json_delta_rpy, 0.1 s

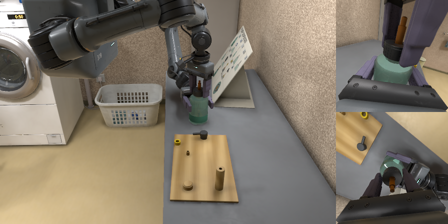R 416 77 935, 0 0 -100, -80 59 0, 57. L 423 57 881, 40 -91 -6, -91 -40 0, 79. Base. Camera 486 -965 1454, -16 85 -51, 98 17 -2

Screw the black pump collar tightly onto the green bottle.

{"right": {"rotation": {"roll": 0.0, "pitch": 0.0, "yaw": 12.2}}, "left": {"grip": 0.74}}
